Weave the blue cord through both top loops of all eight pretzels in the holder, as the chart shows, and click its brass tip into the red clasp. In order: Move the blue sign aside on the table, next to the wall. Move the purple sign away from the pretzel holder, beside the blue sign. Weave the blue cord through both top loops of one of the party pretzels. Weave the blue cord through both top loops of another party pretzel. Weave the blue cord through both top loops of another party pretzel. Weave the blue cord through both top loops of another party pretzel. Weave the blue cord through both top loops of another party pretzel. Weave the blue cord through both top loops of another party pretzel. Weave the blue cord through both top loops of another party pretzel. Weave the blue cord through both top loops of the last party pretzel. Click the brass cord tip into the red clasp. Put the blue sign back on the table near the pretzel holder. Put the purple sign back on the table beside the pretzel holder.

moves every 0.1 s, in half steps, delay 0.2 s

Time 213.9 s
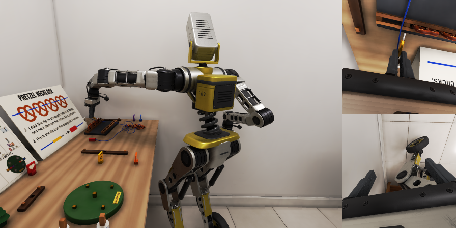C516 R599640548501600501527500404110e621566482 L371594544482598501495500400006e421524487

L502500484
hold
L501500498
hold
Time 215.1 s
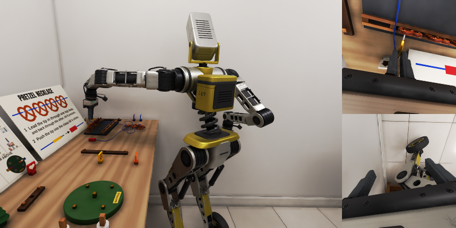C516 R600639548501600500527500404110e621566482 L374595538489599500496500400006e420524481

L526504499499500491500
L522504500
L517502500
L509502499
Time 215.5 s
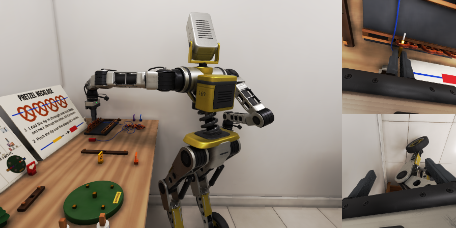C516 R600639548501600500527500404110e621566482 L380596538500600500496500400006e420525481

L503502499500500500511
hold
hold
L499488502
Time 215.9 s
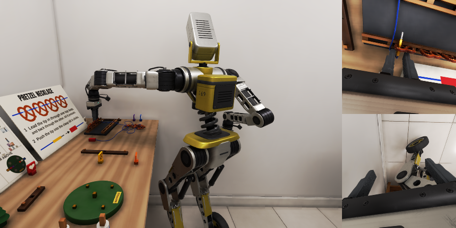C516 R600639548501600500527500404110e621566482 L382597538500600500496500400017e420525479

L499472502
Re500502500 L502464501e498478493
L504464500500500500507
L519476505
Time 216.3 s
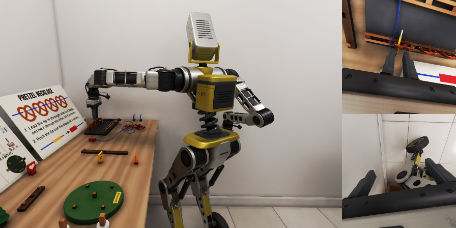C516 R600639548501600500527500404110e621566482 L382594538500600500496500400017e420524479

L540490513
L542502512
L530508505
L515520500
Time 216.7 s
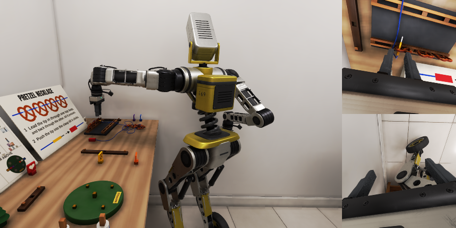C516 R600639548501600500527500404110e621566482 L388589540500600500495500400024e420520477

L507530498
L502524501
hold
hold
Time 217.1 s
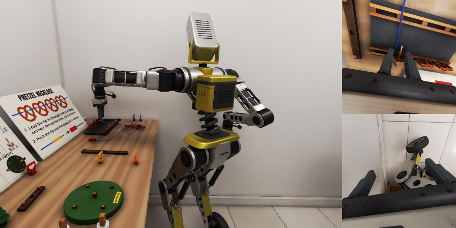C516 R600639548501600500527500404110e621566482 L391594540500600500496500400024e419522476

L500502496500500500493
L498508493
L498522493
L499530497
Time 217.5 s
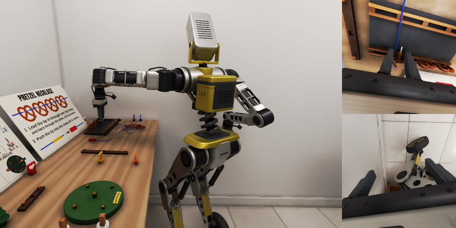C516 R600639548501600500527500404110e621566482 L391594540500600500496500400024e419522476

L500524500
L500512500500500500482
hold
hold
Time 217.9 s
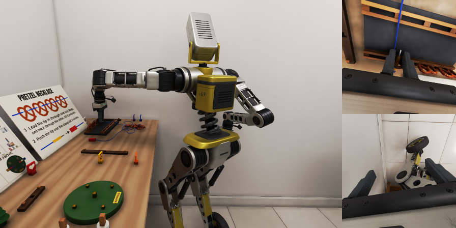C516 R600639548501600500527500404110e621566482 L391599539500600500496500400007e420524476

hold
L502500501
L511498500
L522496498
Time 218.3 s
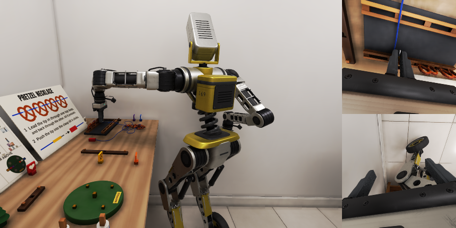C516 R600639548501600500527500404110e621566482 L391600539500600500496500400006e420524477

L531496497
Re500502500 L534500496501502498500e499490487
L528504489499512491500
L520508482498520484500
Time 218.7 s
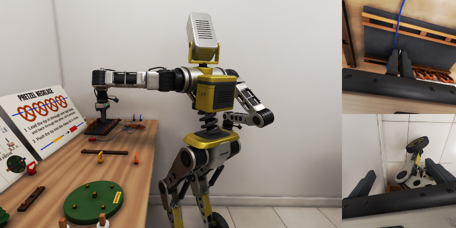C516 R600639548501600500527500404110e621566482 L395599539500600500496500400006e419524474

L513514477498518484500
L508518480500512489500
L507514488500506496500
L504508495498502499511
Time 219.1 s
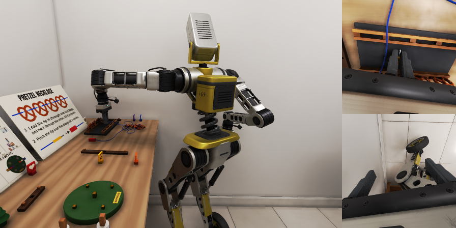C516 R600639548501600500527500404110e621567482 L400601535509600498484500401006e419524472

L502504501500500500500
hold
L500500500
L498500499
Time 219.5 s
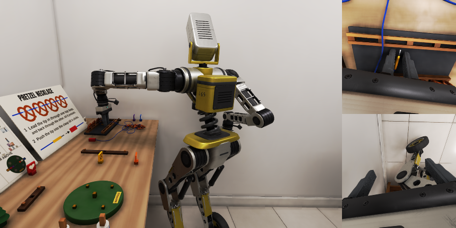C516 R600639548501600500527500404110e621567482 L401603534511599498482500402017e419525472

L484500502502500507500
L470498505501500513500
L465498508503500514500
L467500508502500511500
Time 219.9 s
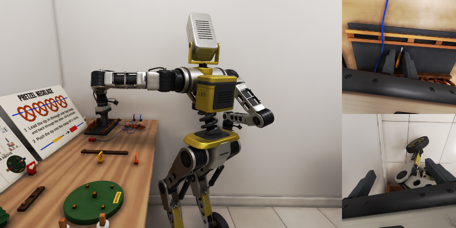C516 R600639548501600500527500404110e621567482 L398603534507600499482500402017e419525471

L479502505502500507500
L493502502
hold
hold
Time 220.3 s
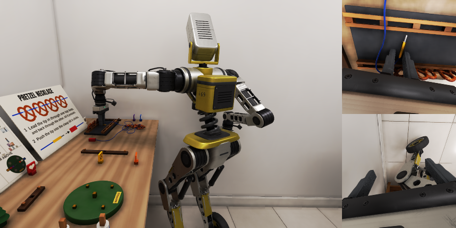C516 R600639548501600500527500404110e621567482 L393603536500600500482500402017e419525473

hold
hold
L496500499500502500500
L494502498500504500500
hold
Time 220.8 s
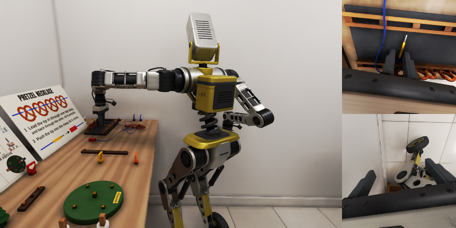C516 R600639548501600500527500404110e621567482 L393603536500600500482500402017e419525473

L500500500500502500482
L500500500
hold
hold
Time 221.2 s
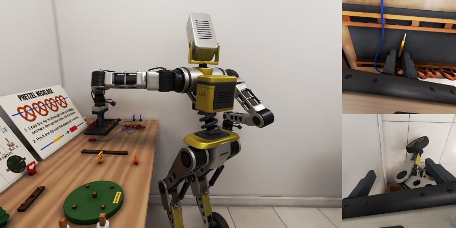C516 R600639548501600500527500404110e621567482 L392603535500600500480500402007e419525473

L500498500500506500500
L503484503500540500500
L508470507500578500500
L512468509500596500500e497486501
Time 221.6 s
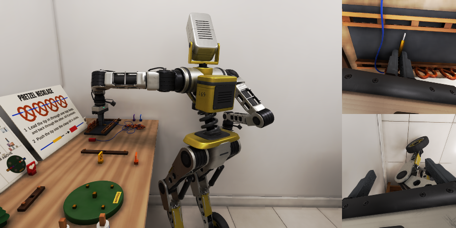C516 R600639548501600500527500404110e621567482 L392603535500600500478500402006e419525473

L512472509500598500500e500486500
L512480507500598500500e500492500
L513488505500598500500e500496500
L512494503500598500500e500496500
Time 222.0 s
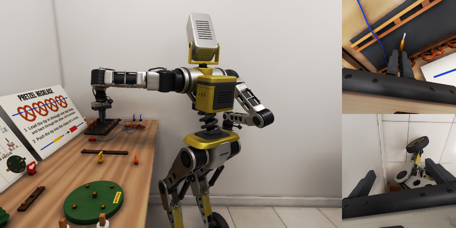C516 R600640548501600500527500404110e621567482 L394598537500600500429500429006e419523472

L511498500500598500500
L511498498500598500500
L512500496499598502500
L511500494499598502500
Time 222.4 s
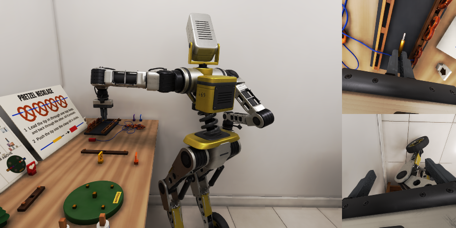C516 R600639548501600500527500404110e621567482 L397595538500600500400500505006e419522472

L510500491500598500500e498498489
L506502490500598500500e500498489
L504506489500598500500e497500490
L501508487498598499500e499504491
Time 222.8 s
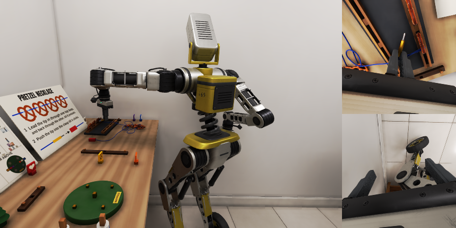C516 R600639548501600500527500404110e621567482 L399595536500600500430500571006e419523469

L498508489500592500500e499504491
L498506493500558500500e500500494
L499502497
hold
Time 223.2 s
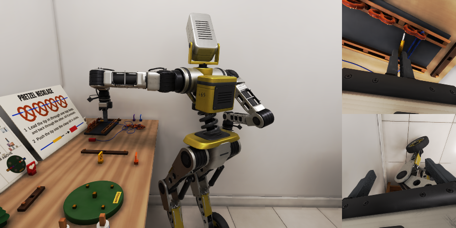C516 R600640548501600500527500404110e621567482 L399597534500600500495500600006e419523467

L500502500500500500500
hold
hold
hold
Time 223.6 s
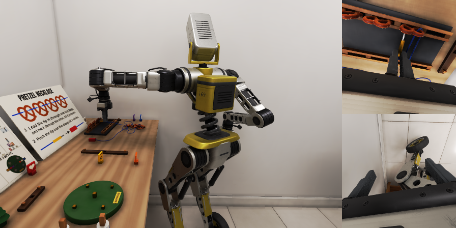C516 R600639548501600500527500404110e621567482 L399597534500600500504500600006e419523467

L487500501
L473500504
L469500503
L471498502
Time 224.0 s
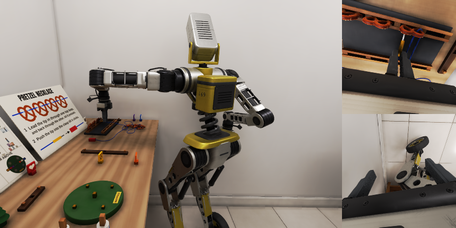C516 R600639548501600500527500404110e621567482 L398597534500600500504500600006e419523467

L474500501
L476502501
L482502502
L489502500
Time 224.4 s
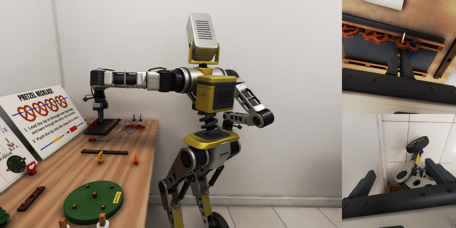C516 R600639548501600500527500404110e621567482 L392597534500600500504500600006e419524470

hold
L498502499500500500511
L500500500
hold
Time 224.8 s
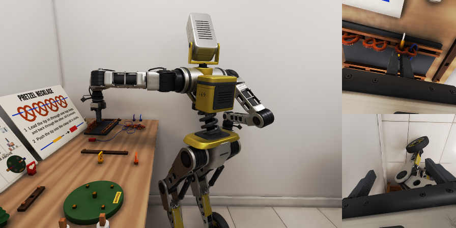C516 R600639548501600500527500404110e621567482 L389597534500600500504500600006e419524471

hold
L500498500
L500484500
L500468500
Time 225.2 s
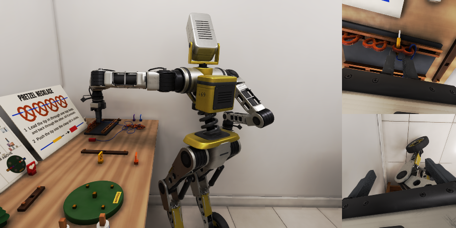C516 R600639548501600500527500404110e621567482 L389597534500600500504500600017e419524471

L498462499
L492464499500500500507
L471476493
L452492485
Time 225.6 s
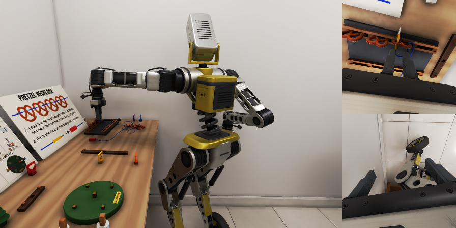C516 R600639548501600500527500404110e621567482 L389592534500600500504500600017e419522470

L457506490
L474512496
L489522500
L497528501
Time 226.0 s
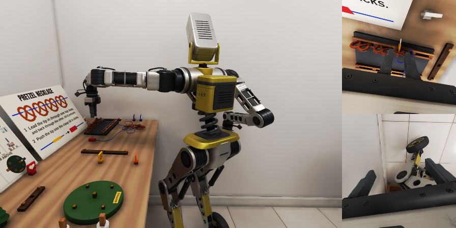C516 R600639548501600500527500404110e621567482 L381589532500600500504500600024e419522472

L500520500
L500506500
hold
hold
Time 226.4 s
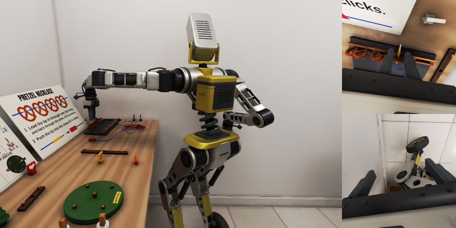C516 R600639548501600500527500404110e621567482 L380594532500600500504500600024e419524474

L499506502500500500493
L499514504e499496508
L501530503
L502538501
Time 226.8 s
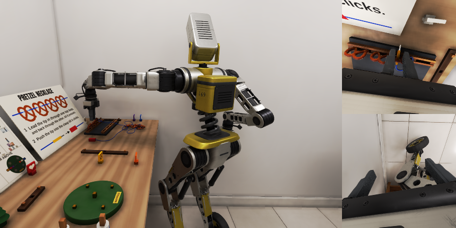C516 R600639548501600500527500404110e621567482 L380595532500600500504500600017e419524474

L500530500
L500514500500500500483
hold
hold
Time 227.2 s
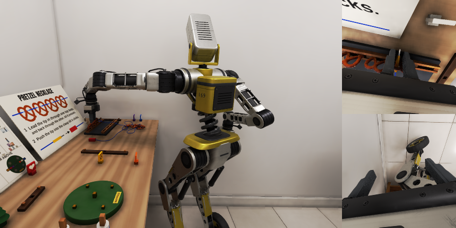C516 R600639548501600501527500404110e621567482 L380601532500600500504500600017e419526476

hold
L498500499
L489498500500500506500
L478496502500500515500
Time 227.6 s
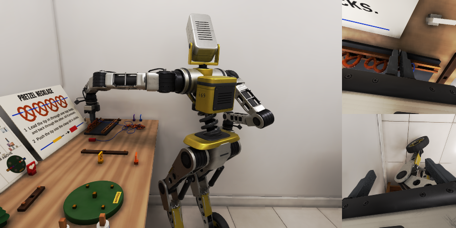C516 R600639548501600500527500404110e621567482 L380601533500600500504500600006e419526476

L470494501503500520500
L467488502503500520500
L480468503
L496446505501500498500
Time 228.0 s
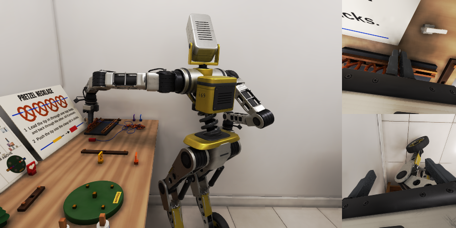C516 R600639548501600500527500404110e621567482 L375600533489599501504500600006e419526475

L509426504500500489500
L514414501499500487500
L517410500500500489500
L523412502503500493500e500466489
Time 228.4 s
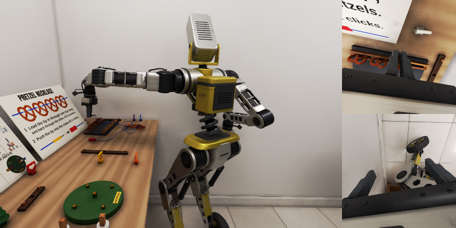C516 R600639548501600500527500404110e621567482 L374590533489599501504499600006e419522474

L537418504503500497500e503464475
L555428507504500501500
L572448507
L584466511502500501500
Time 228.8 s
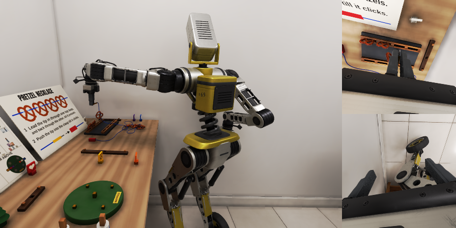C516 R600640548501600500527500404110e621567482 L381569534494600503504497600006e420515470

L592480512
L594482513501500498500
L594484513500500496500
L594486513e501488503
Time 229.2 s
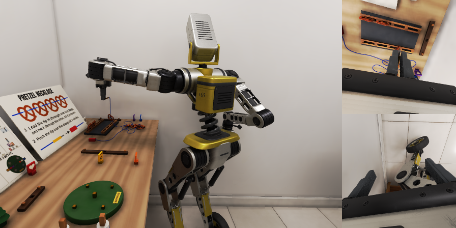C516 R600639548501600500527500404110e621567482 L397562536493600505504496600006e420513464

L596486514501500498500e502484507
L594486513501500496500
L581488512
L565486510501500498500
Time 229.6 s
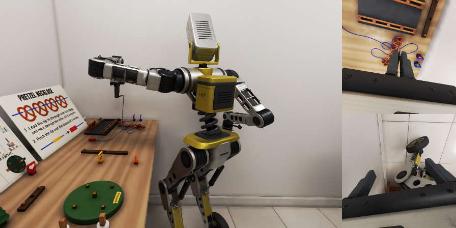C516 R600639548501600500527500404110e621567482 L420558540494600505504495600006e421510465

L536478506504500501500
L512466503506500502500
L502454501507500505500
L499446502510500508500
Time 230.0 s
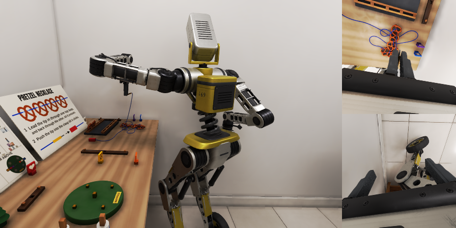C516 R600640548501600500527500404110e621567482 L431554541494600507504493600006e421509467

L499440502513502510500
L497440503515502510500e506480485
L497440501513500510500
L499440502513500510500
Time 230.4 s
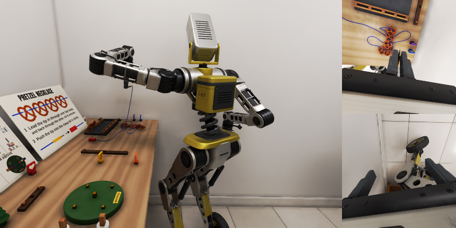C516 R600639548501600500527500404110e621567482 L431542542488598516505485599006e421506466

L499440502515500512500
L497440501515500512500
L499438502515500510500
L499438502515500510500
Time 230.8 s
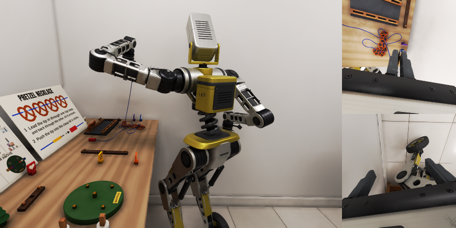C516 R600639548501600500527500404110e621567482 L431528542480594526507475597006e423502463

L499438502515500512500
L499440502515500512500e509478493
L499440502515500510500
L500440500513500510500
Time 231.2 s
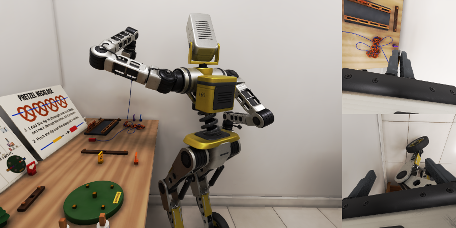C516 R600639548501600500527500404110e621567482 L431516542473590535509466594006e424499462

L500444500513500510500
L499452502512500509500
L500472500
L500492500
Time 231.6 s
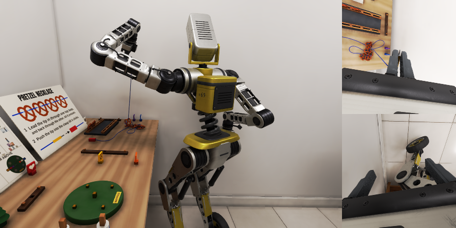C516 R600639548501600500527500404110e621567482 L431503542466583544512457590006e425495461

hold
hold
hold
hold
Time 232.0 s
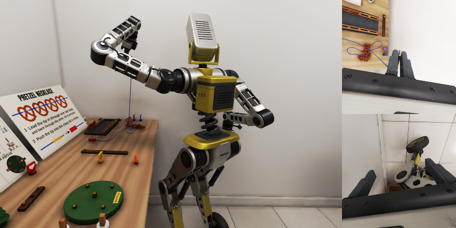C516 R600639548501600500527500404110e621567482 L431500543465581546513455588006e426494461

L501530498494498498500
L499564497486498497500
L499594497483498495500
L501610496481498495500e490528494
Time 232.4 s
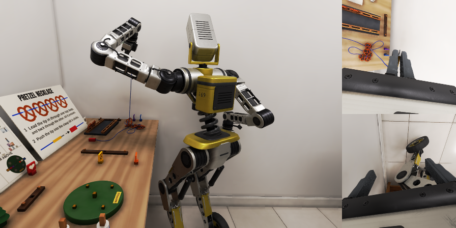C516 R600639548501600500527500404110e621567482 L431502542465582545512456589006e425495461

L502618494483498495500e491528494
L500618494483498495500e490532498
L498618493483498495500e490532503
L499616491483498495500e492528503
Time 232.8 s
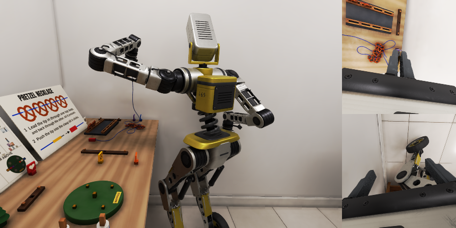C516 R600639548501600500527500404110e621567482 L431528541467589531509470595006e423501461

L500614485483498495500
L498614478483498495500
L493614474483498495500
L489612474483498495500
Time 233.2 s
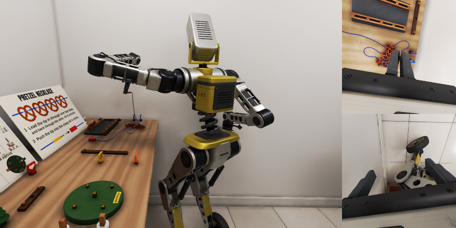C516 R600640548501600500527500404110e621567482 L431554539470594518507483598006e421508462

L476608478483498495500
L462604483484498498500e496524509
L445594491490498498500e498518510
L435580500496498500500e498518506
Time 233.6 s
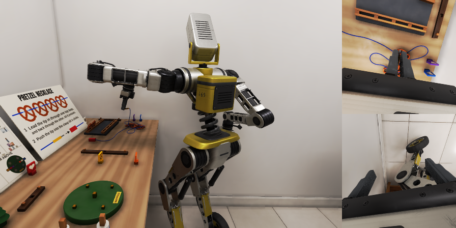C516 R600639548501600500527500404110e621567482 L428576534473596507505495600006e420516462

L424562502498500499500
L419544505
L423526504
L431516505
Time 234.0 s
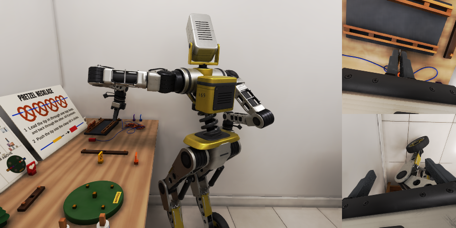C516 R600639548501600501527500404110e621567482 L412595533475597500504501600006e420520464

L440510505
L451508504
L463514502
L474520501
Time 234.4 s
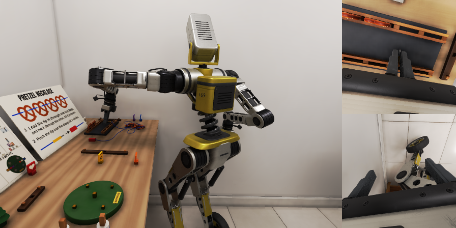C516 R600639548501600500527500404110e621567482 L399599534475597501504500600006e419522465

L485516500
L493510502499500502511
L497506501
L500502500
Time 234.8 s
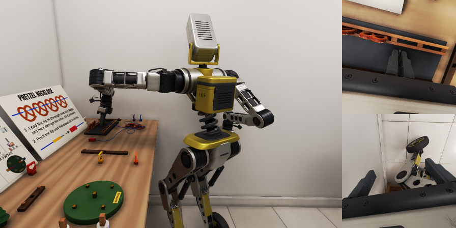C516 R600639548501600500527500404110e621567482 L392602534475597501504500600006e419523467

hold
L503498499501500496500
L515498500500500483500
L530500499500500468500
